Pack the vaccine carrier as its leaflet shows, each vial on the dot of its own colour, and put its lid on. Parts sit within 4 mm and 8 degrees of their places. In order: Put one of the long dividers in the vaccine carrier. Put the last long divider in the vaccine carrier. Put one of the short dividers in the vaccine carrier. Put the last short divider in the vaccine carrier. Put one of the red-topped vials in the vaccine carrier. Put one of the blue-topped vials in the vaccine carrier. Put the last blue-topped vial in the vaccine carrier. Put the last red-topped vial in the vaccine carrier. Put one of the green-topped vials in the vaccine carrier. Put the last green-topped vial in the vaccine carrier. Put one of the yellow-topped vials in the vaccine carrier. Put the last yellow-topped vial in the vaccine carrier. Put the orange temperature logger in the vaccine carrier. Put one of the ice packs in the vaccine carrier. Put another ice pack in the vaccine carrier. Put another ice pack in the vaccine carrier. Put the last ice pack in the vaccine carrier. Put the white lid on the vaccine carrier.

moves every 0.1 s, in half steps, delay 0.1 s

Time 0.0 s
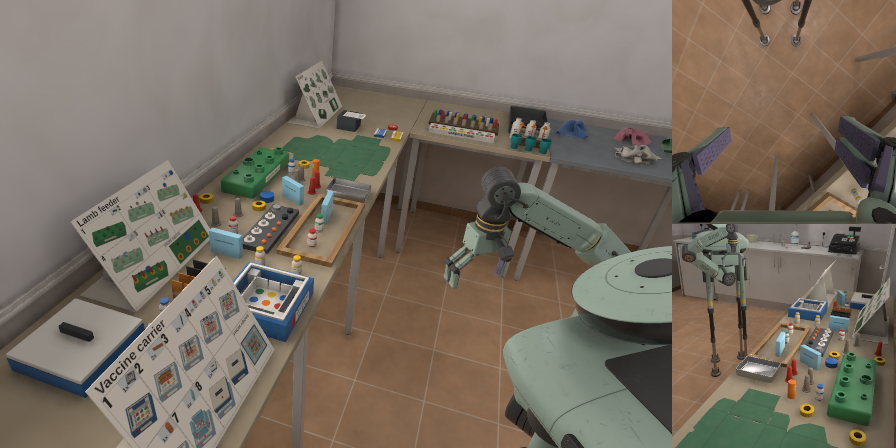C532 R594673467500600500405500470120e672656457

hold
R500502500
Re504494499
Re508488501
Re510482502
Re511482504
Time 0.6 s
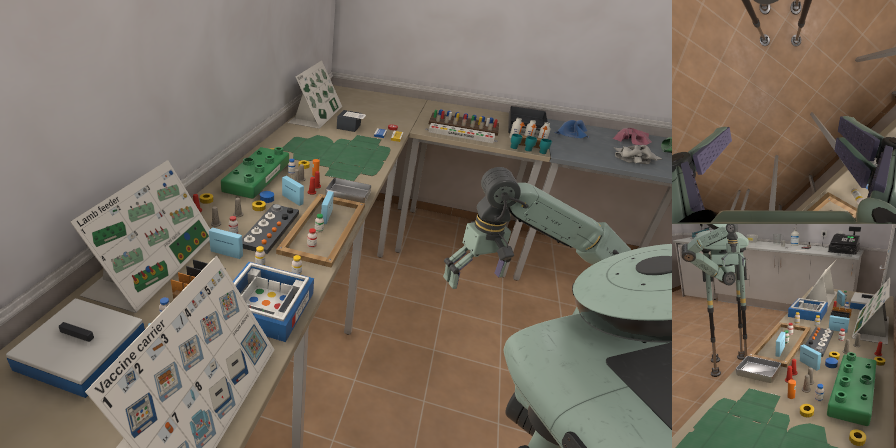C532 R594673467500600500405500470120e673654457

Re512480506
Re512478506
R500500500e511480504
Re507484502
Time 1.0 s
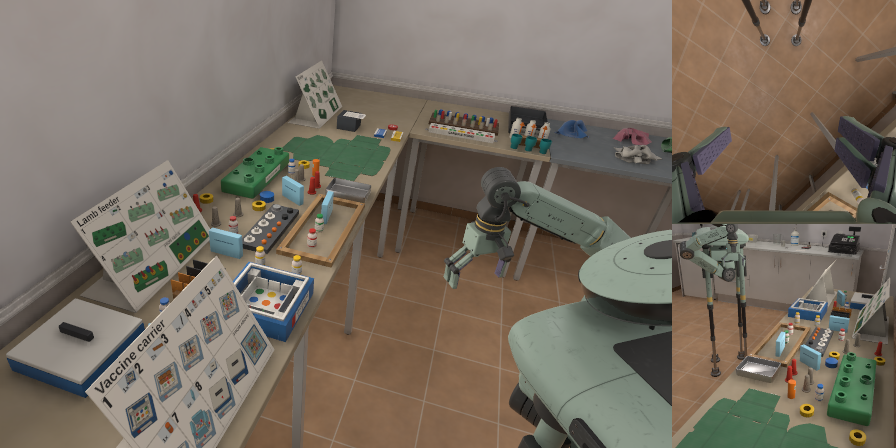C532 R594673467500600500405500470120e676650458

R500498500
Re503494500
hold
hold
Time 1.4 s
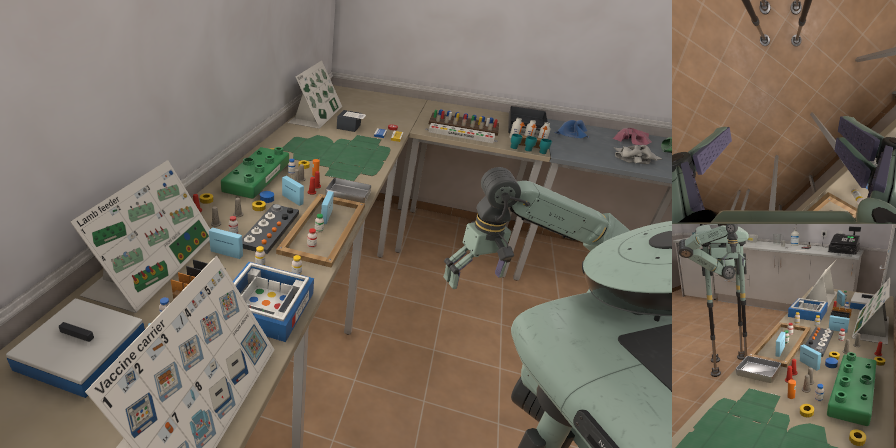C532 R594673467500600500405500470120e676648458

hold
hold
R469500484500488500500
R436500469500474500500
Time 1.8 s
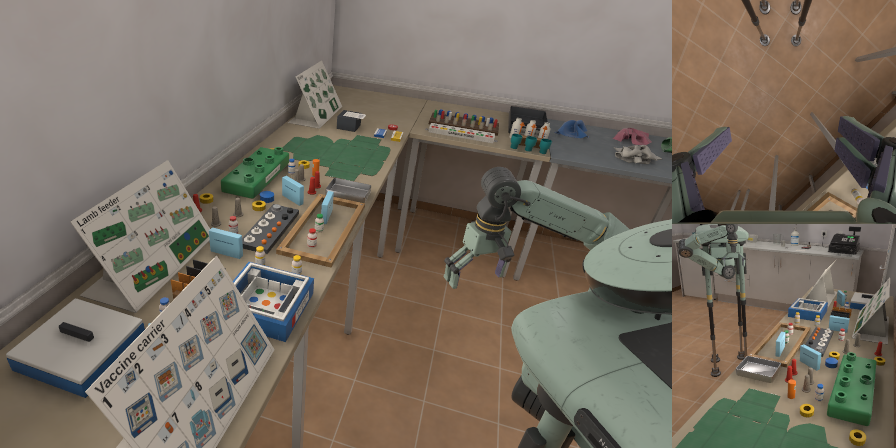C532 R590673465500600500407500465120e675648459

R409500458500464500500e419484553
R398500454500460500500e400490564
R396502451500458500500e383500569
R400504453500460500500e382506560
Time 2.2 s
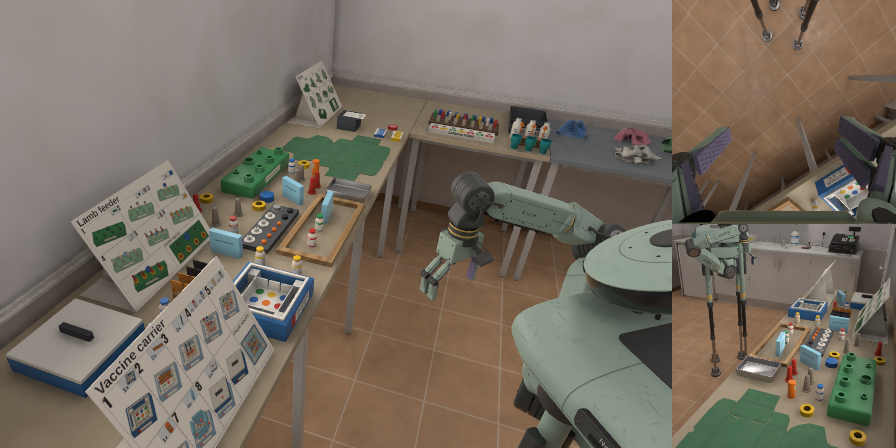C532 R572673456501600500418501442120e654645472

R408514456498464501500e391510547
R421526464500470503500e403526546
R449538475500480503500e432534537
R476542489498490501500e472528523
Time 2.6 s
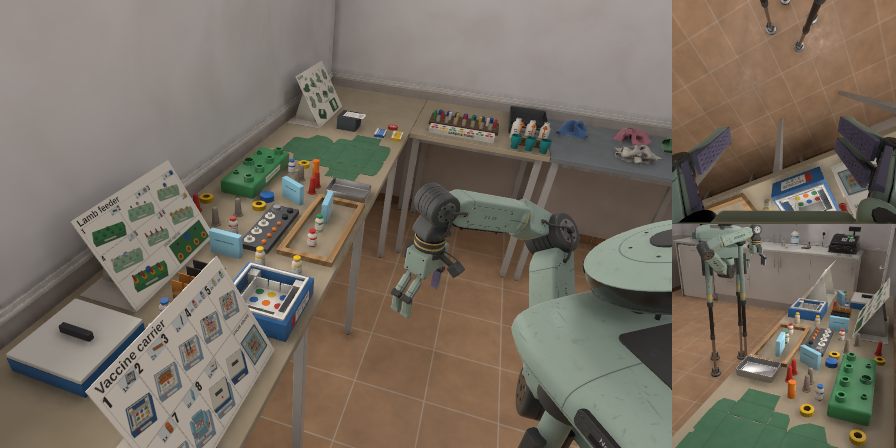C532 R556678448501600500433501426120e633649480

R493528498
R499510498
R500502500501500502500
hold
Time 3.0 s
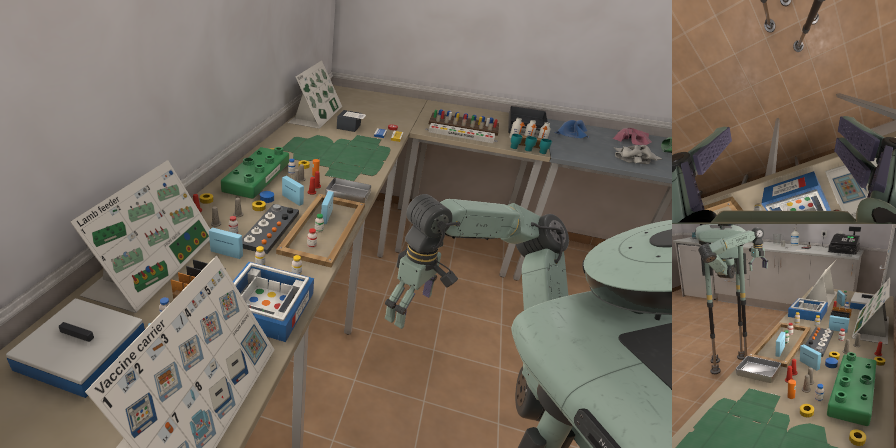C532 R555682448500600500434500425120e633651482

hold
B503500501
B509499502
B516498504
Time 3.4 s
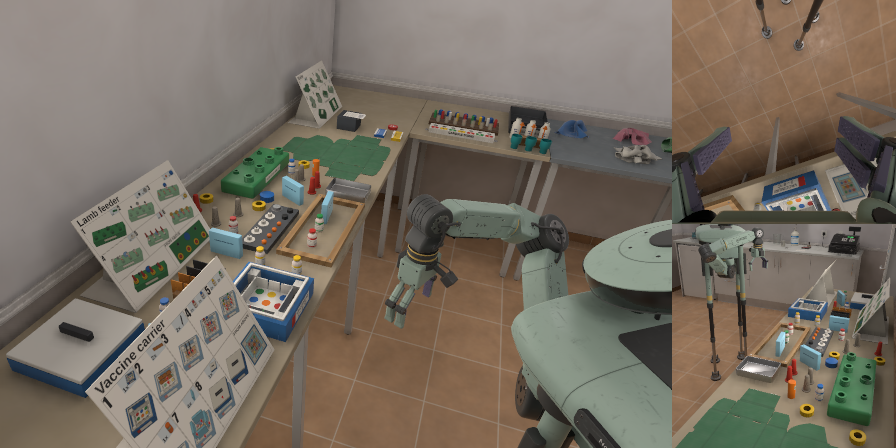C532 R554682450500600500434500425120e632651483

B523497505
B529497506
B535497508
B541496510
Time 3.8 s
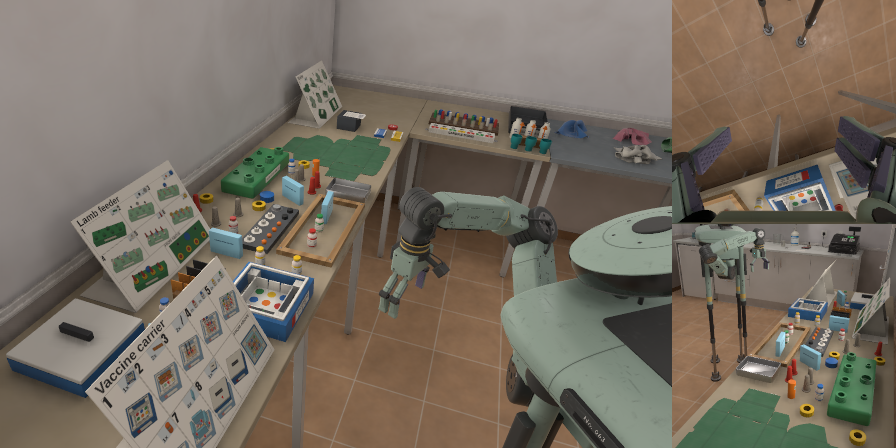C532 R550682459500600500436500423120e628651494

B546495511
B552495512
B556495512
B561494514
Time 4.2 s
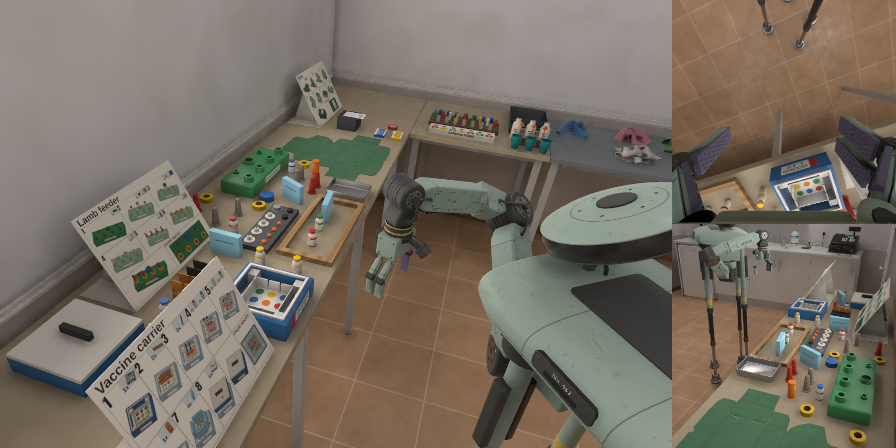C532 R541682479500600500439500421120e618651514

R500500500 B564494515
B567493515
B571493516
B572493517
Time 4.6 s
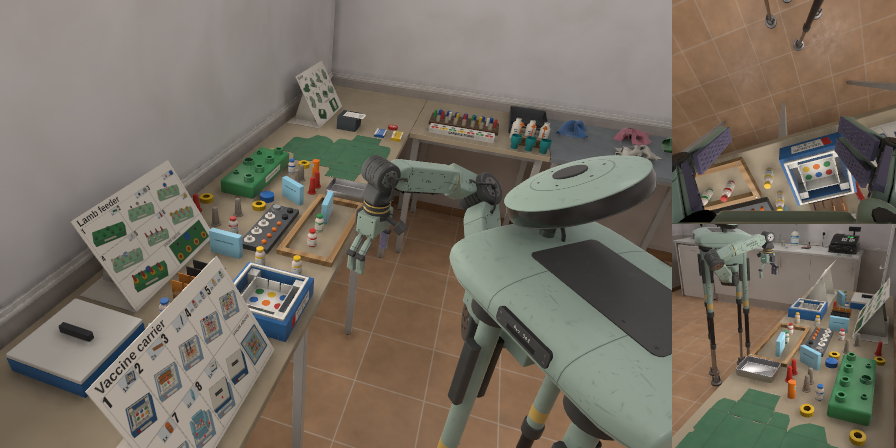C532 R531682500500600500442500419120e605651541

B574493517
B576493517
B575493517
B576493518
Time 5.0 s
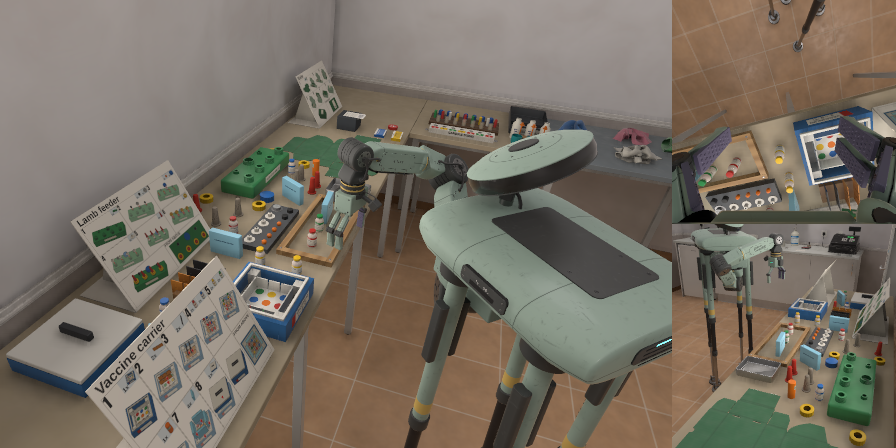C532 R516682525500600500446500416120e589651570

B576493518
B572493517
B570494516
B569494516
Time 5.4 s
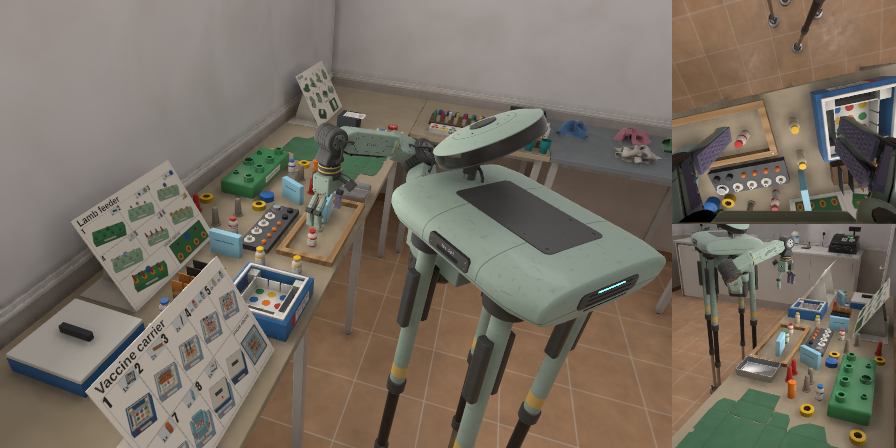C532 R501682548500600500450500413120e571651597

B567494515
B563493514
B559494513
B554495512
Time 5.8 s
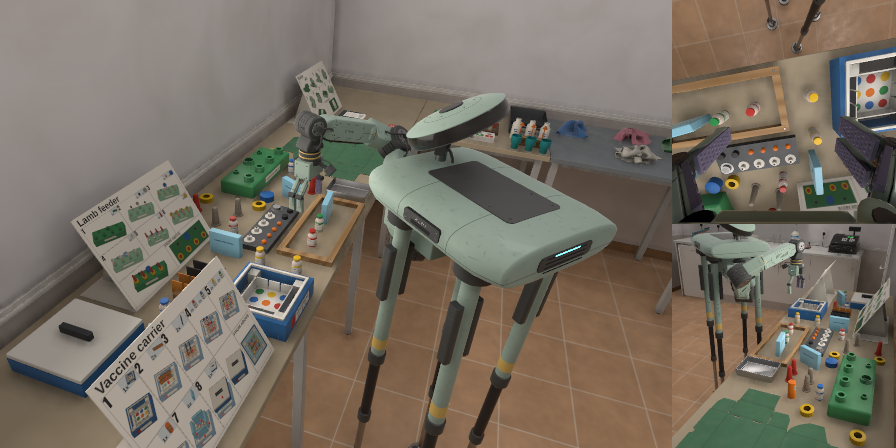C532 R487682569500600500454500411120e555651620

B549495511
B544495511
B537496509
B531497507
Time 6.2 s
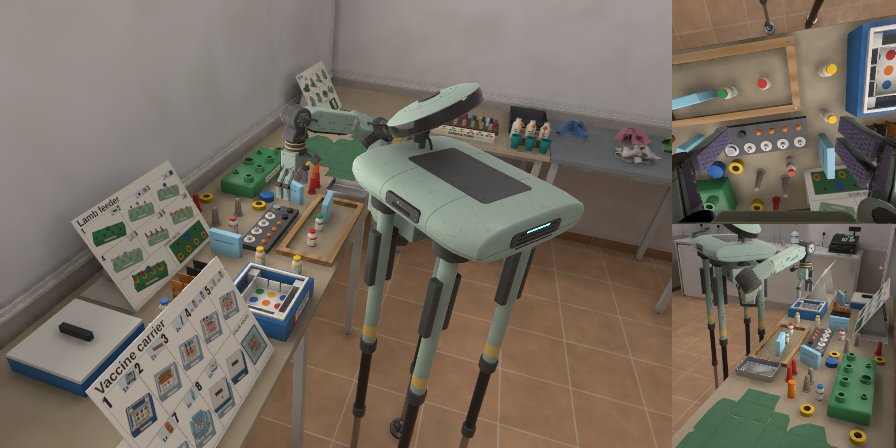C532 R476682583500600500457500410120e543651636

B525498505
B519498504
B512499503
hold
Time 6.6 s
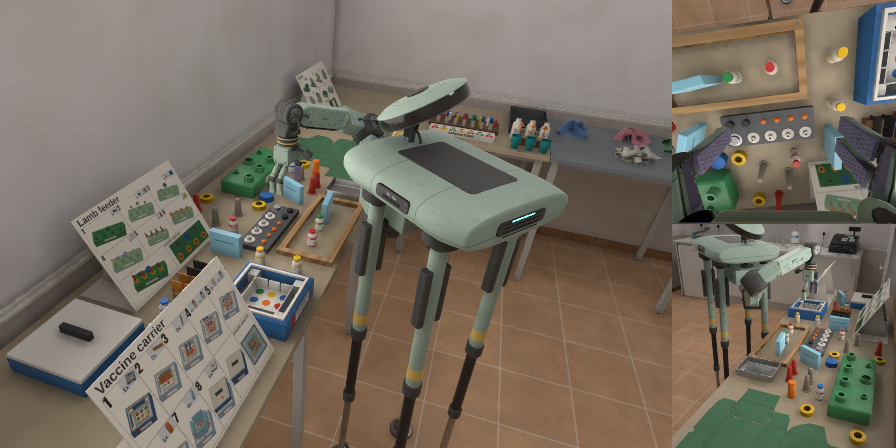C532 R472682589500600500458500409120e537651643

hold
hold
hold
hold
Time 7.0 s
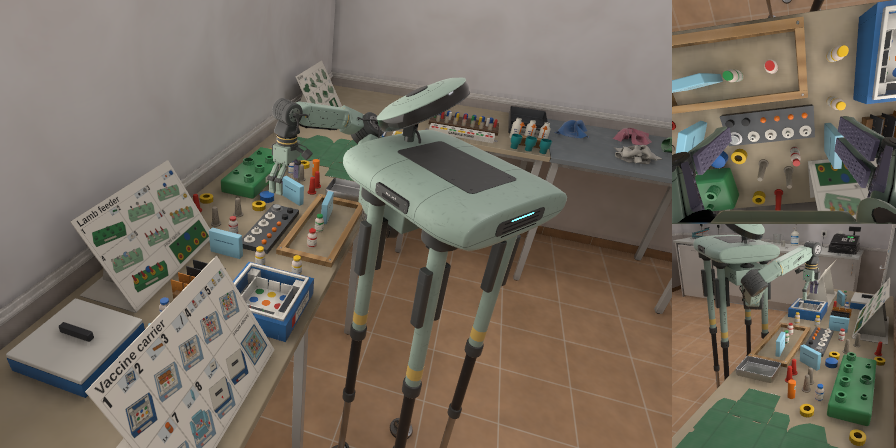C532 R471682589500600500458500409120e537651643

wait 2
E504505
E518525
E536550
E548566
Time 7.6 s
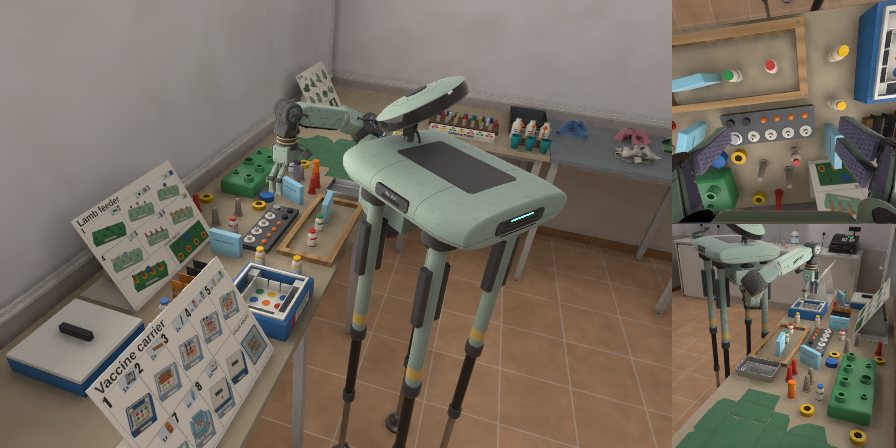C532 R471682589500600500458500409120e537651643

E544560
hold
hold
hold
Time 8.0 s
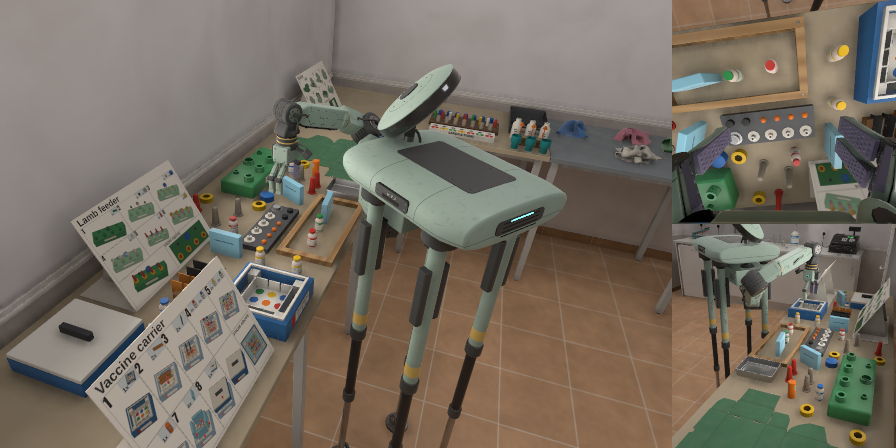C532 R471682589500600500458500409120e537651643

hold
hold
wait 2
R476500472500498500460
R451500444500498500460e425490480
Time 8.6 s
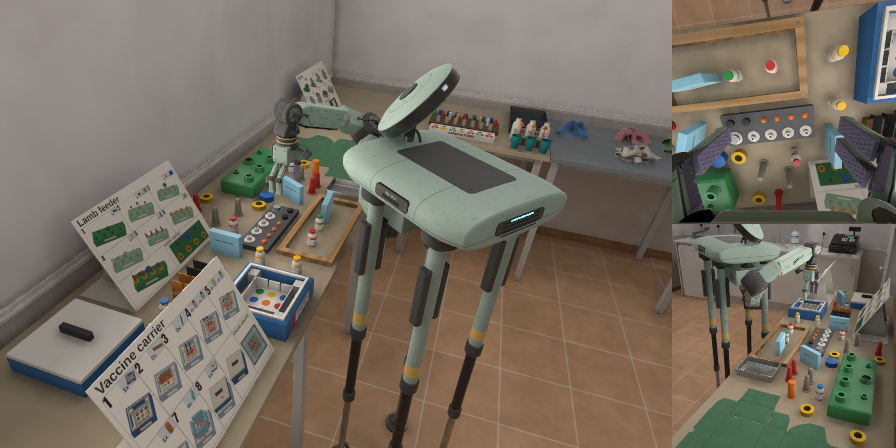C532 R469682585500600500459500409118e535650642

R432500421500496500460e392496470
R424500413500496500460e373512463
R422500409500496500460e378506448
R422500409500496502460e385508440
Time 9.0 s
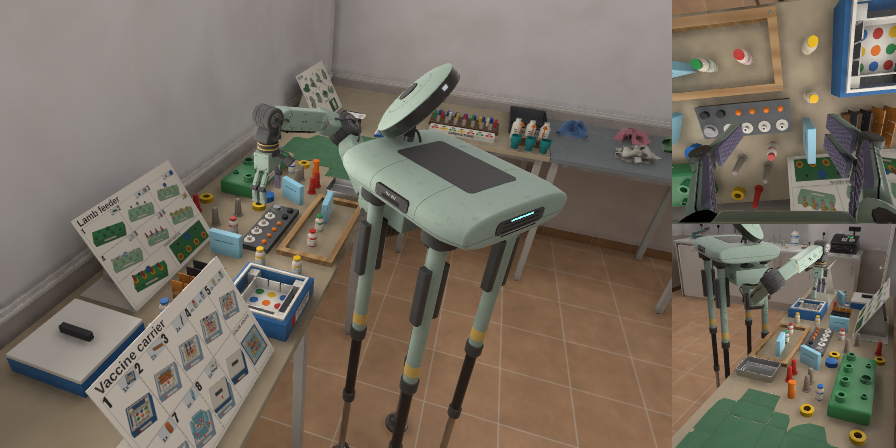C532 R455682570501600500461501408090e510650634

R421500407498496502460e392512433
R422502409498496502460e405506426
R422502409500496502460
R421500407500494502462
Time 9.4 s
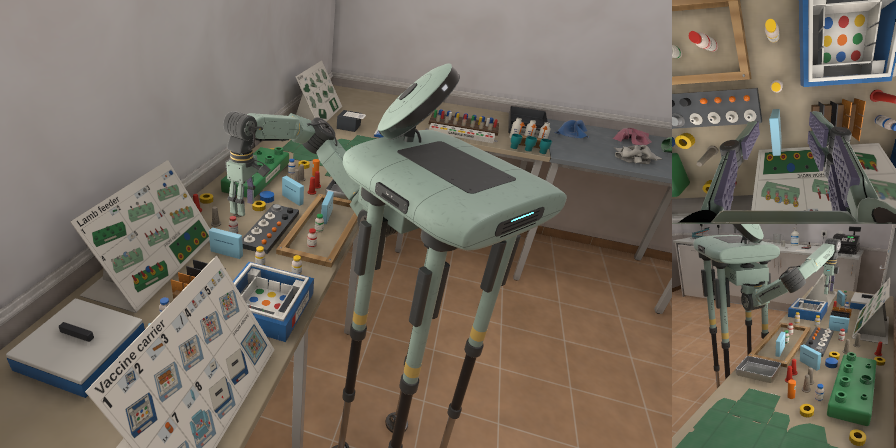C532 R439682550501600501463501407053e490651618

R421500407498494502500
R420502411498496502500
R422508413498496502500
R427516416498496502500
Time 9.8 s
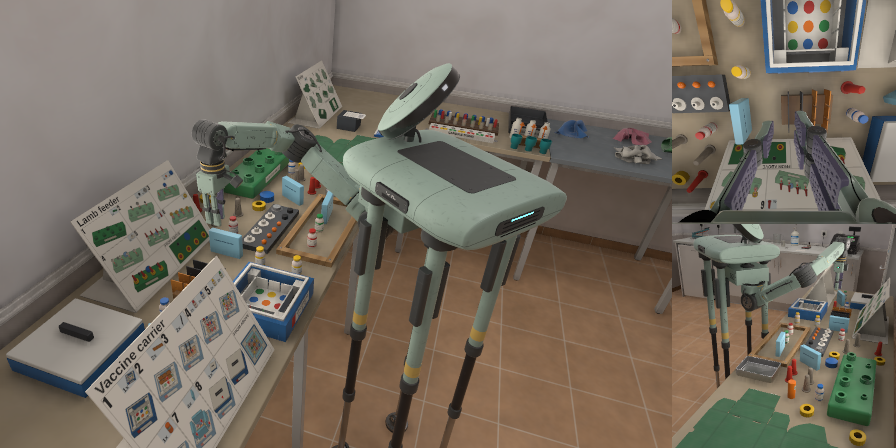C532 R423683531501600500467501406024e476652597

R438536430
R451554446500498502500
R467568468500498502500
R483572485
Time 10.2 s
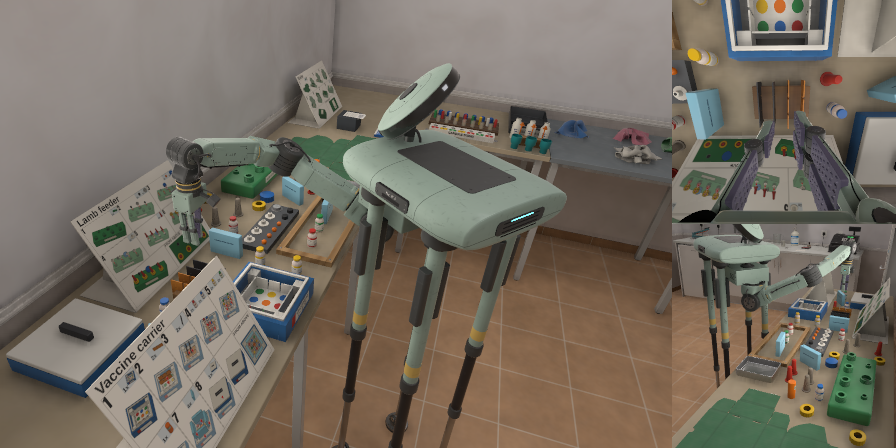C532 R412694519501600501469501405024e469657584

R493574495
R498572500
R500562502
R500554502
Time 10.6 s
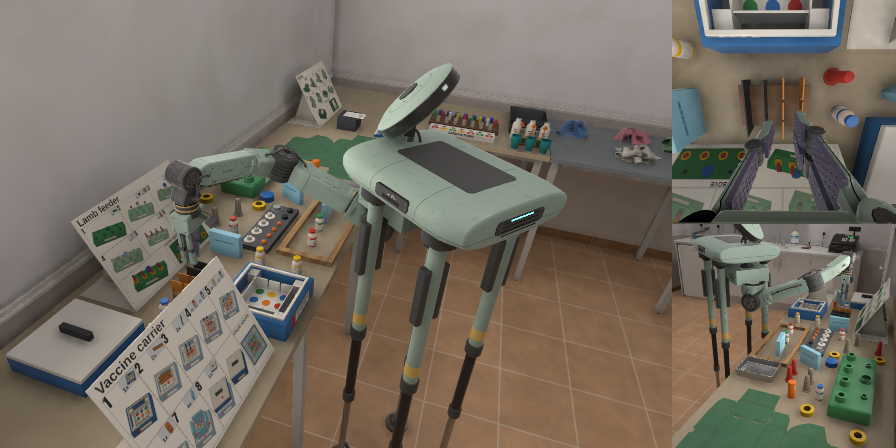C532 R412707518500600501469501405024e467664587

R502532500
hold
R500500500
hold
R498504500
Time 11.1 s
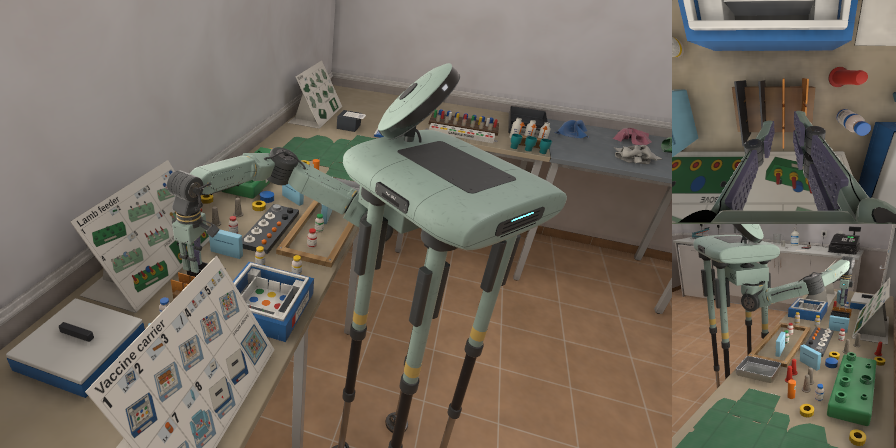C532 R412711518500600500469500405024e466666589

R498524502
R498546502
R498558502
R500554502
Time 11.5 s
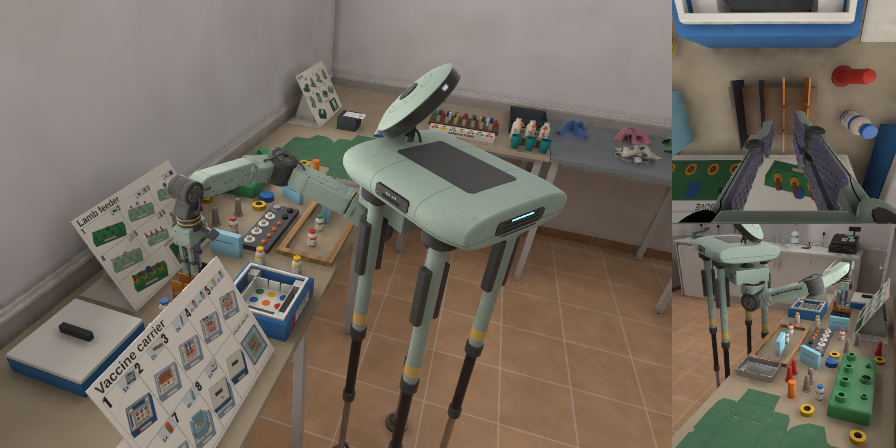C532 R412718519500600500469500405024e466669590

R500542500
R500530500498500500476
R500516500
R502506500500500500500
